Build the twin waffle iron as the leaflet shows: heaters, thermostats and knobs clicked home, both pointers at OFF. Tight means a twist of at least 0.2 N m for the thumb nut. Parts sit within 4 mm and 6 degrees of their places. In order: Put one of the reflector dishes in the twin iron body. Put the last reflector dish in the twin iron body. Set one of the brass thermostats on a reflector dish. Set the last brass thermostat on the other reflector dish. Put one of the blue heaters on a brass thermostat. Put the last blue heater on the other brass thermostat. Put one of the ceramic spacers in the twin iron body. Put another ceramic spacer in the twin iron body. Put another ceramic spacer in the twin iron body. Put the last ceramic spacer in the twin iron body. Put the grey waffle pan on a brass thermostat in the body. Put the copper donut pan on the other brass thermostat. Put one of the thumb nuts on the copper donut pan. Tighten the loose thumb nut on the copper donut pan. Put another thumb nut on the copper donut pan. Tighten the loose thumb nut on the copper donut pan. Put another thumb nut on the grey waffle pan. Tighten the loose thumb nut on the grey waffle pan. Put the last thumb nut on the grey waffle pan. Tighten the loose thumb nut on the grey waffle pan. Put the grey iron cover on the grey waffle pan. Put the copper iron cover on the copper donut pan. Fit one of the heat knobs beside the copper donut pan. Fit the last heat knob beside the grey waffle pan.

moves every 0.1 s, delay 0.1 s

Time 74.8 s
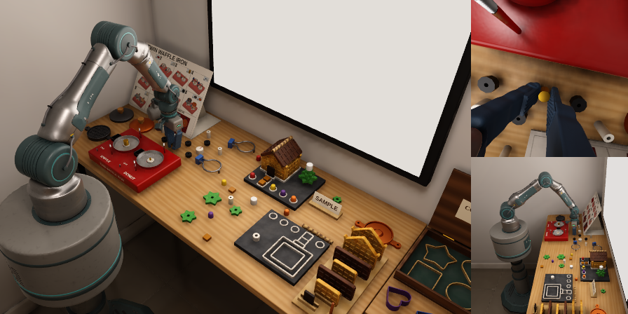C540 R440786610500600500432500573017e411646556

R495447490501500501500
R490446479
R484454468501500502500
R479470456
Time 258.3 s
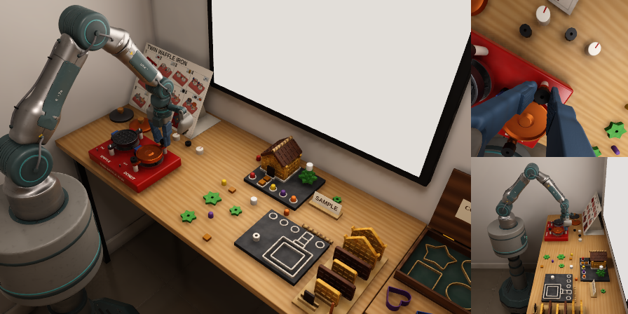C540 R438768585500600501588501452023e399630538

hold
R501498499500495500500
R501499502500475500500
R501499506500452500500
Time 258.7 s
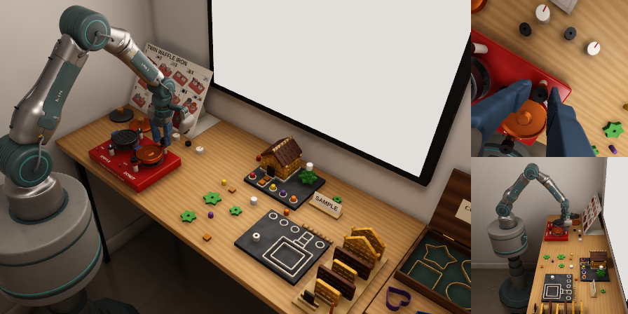C540 R439767585499600500593501463033e399630538

R500499508500439500500
R498499508500436500500
R496499507501436500500
R495498506501436501500
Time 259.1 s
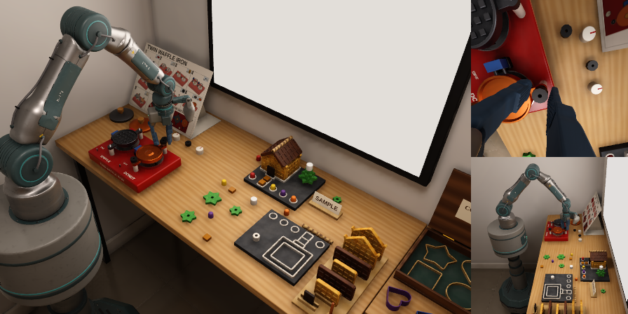C540 R439767588500600499588500547033e399632540

R494498505501437501500
R493498504501437500500
R491499502501436500500
R490499500500436500500
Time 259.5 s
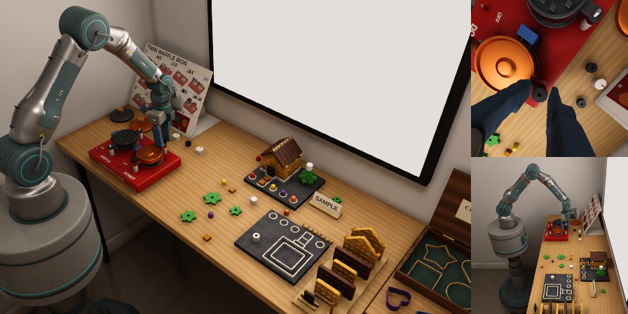C540 R436767590500600500519500598033e397631541

R491499498500437501500
R492499496500437501500
R492499494500436501500
R493499493500440500478
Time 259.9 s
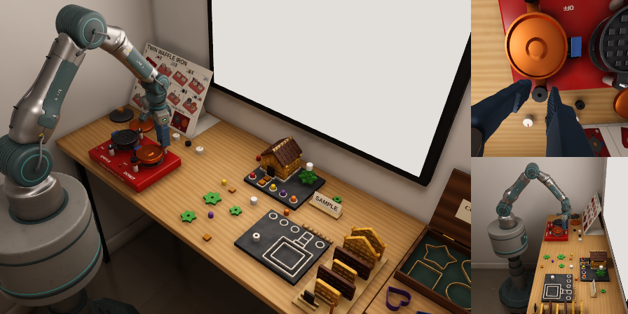C540 R433767589500600500436501577033e396630540

R497499494501461500500
R501500496500484501500
hold
R500499501500505500500
